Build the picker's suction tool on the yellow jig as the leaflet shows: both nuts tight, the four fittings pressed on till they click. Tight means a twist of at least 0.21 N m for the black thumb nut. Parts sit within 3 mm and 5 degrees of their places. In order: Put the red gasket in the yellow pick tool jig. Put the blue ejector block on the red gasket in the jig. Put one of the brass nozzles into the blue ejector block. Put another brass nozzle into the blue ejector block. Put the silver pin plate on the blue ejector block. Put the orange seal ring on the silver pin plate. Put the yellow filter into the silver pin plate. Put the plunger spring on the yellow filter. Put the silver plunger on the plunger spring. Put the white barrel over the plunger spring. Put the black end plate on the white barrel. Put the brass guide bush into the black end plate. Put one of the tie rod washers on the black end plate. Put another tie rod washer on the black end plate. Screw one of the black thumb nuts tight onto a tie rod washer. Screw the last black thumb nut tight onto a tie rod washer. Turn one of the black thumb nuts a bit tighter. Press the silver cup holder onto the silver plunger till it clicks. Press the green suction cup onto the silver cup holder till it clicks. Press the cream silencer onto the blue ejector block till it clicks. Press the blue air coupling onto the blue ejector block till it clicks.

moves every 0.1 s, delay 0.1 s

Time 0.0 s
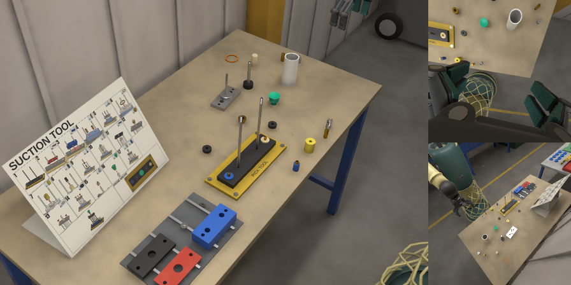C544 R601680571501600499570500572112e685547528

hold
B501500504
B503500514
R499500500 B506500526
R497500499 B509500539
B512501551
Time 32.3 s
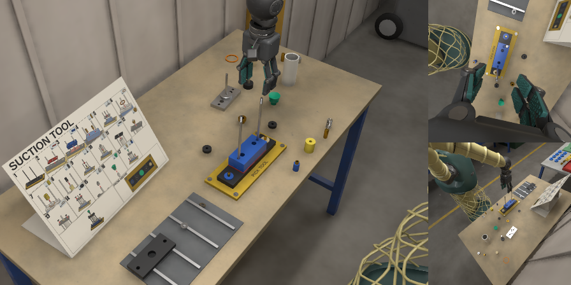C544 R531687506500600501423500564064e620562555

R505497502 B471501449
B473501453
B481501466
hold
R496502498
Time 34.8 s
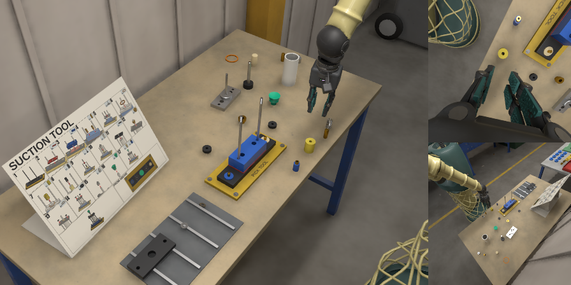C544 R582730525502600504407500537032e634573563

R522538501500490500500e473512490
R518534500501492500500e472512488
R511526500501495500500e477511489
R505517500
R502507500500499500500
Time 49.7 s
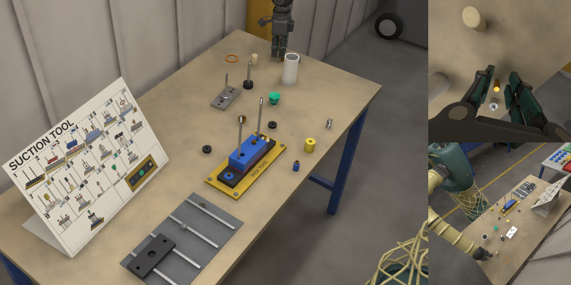C544 R563755643505600498525500597032e640618599

hold
hold
R501499499500500500477
hold
hold
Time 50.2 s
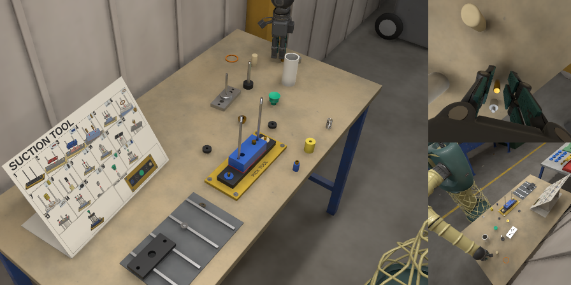C544 R563755643504600499525500597013e640618599

hold
hold
hold
R500488499
R499474498
R497461491500502500500e509476494
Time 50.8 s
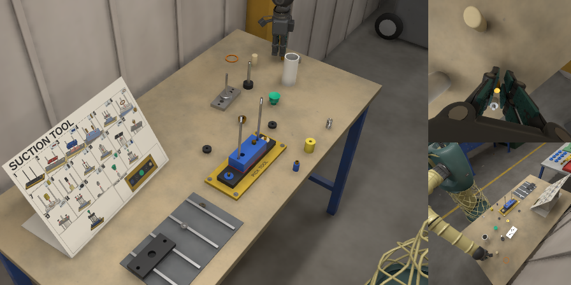C544 R563750643504600499525500597013e642615598

R496455482500505500500e509469490
R493456472500509499500e504465484
R490462463500511499500e497465480
R487471456500513499500e491468477
R485477452500515500500
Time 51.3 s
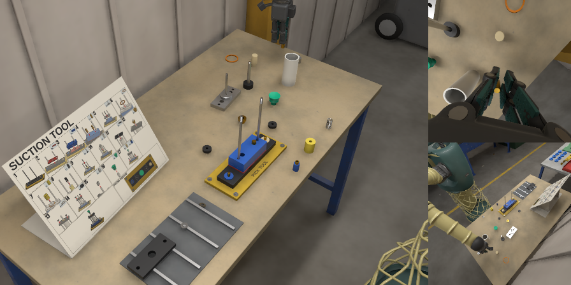C544 R558729627504600499541500591013e643596589

R486481450499515500500
R486482450499515500500
R486483450500515500500
R485483449500515499500e485477470
R485483450499515499500e487480471
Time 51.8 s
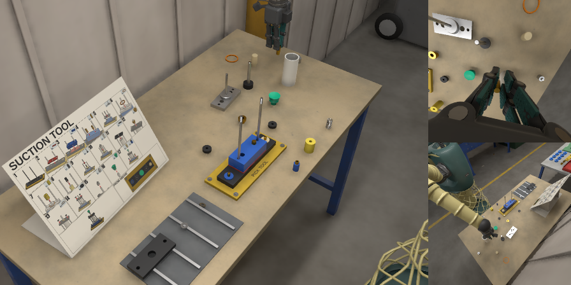C544 R551719600504600498565499576013e635582573

R485483451499515500500e487480469
R486484451499515500500
R486483450500515500500
R486483450500514500500
R485483450500514500500
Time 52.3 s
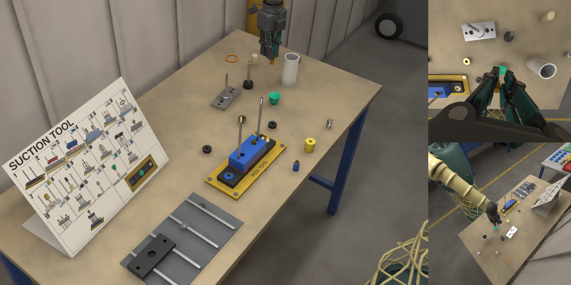C544 R543711573503600497584499554013e627570553

R485483451499515500500e490485465
R486484451499515500500e492486465
R486484451499515500500e492486463
R486483450500515501500e492487460
R485483450500515500500
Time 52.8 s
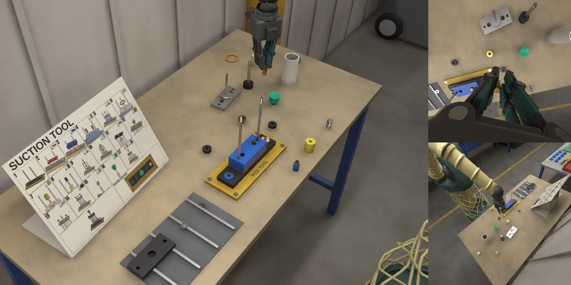C544 R535702546502600497596500528013e621562531

R486483450499515500500
R486483451499515500500
R486484451500514500500
R485484451500514500500
R485483450499515501500e498495461
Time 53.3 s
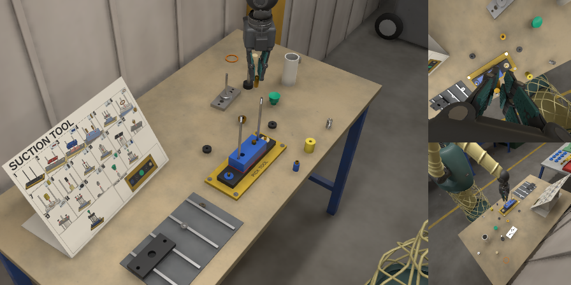C544 R527693519501600497600499500013e618558506

R486485451499515501500e498497462
R487491453499514500500e496500461
R490512465500510500500e488508473
R493535480500506500500
R497549493
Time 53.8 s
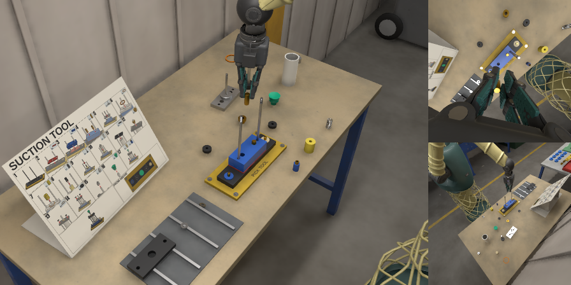C544 R521696498500600497598499479013e613560490

R499553500
R500553501
R501553500
R500550501
R500545501
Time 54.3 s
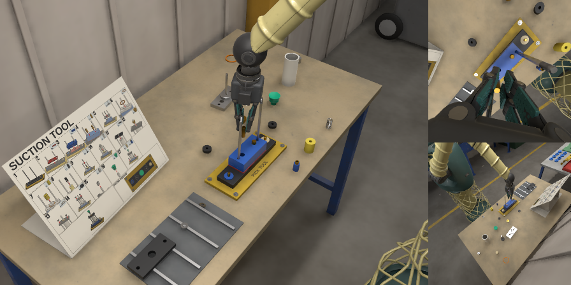C544 R521725498500600496598499478013e598575491

R501532500
R501520500
R501509500
hold
hold
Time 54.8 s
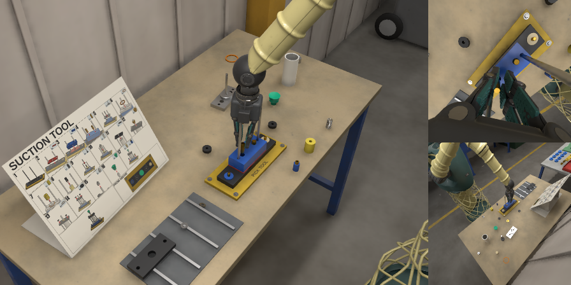C544 R521735498500600496598499478013e593581492

hold
hold
hold
R500500501
Re500500504
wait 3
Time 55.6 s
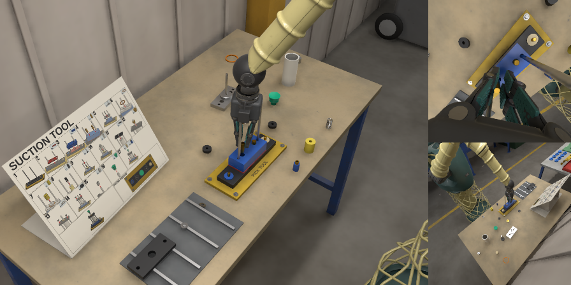C544 R521735498500600496598499478013e593581493

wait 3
R500501499
R500503499
R501505499
R501505500
R501505500
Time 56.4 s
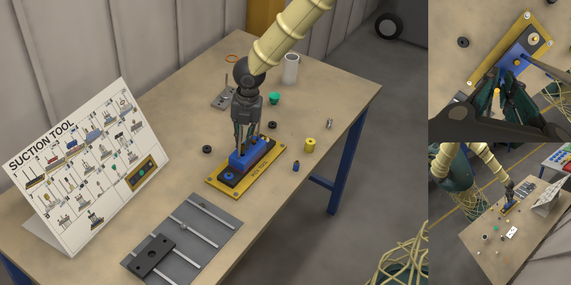C544 R521737498500600496598499478013e592582493

R501505500
R500505499
R500505499
R500503500
hold
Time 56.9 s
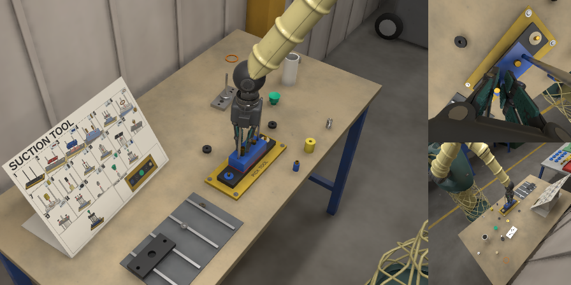C544 R521739498500600496598499478013e591583493

R500500500
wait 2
R500504500
R500508500
R500509500
R500507500
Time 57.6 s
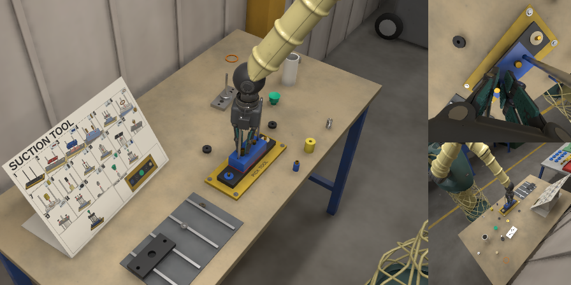C544 R521742498500600496598499478013e590585493

hold
hold
hold
R500500500500500500515
R500500500500500500509
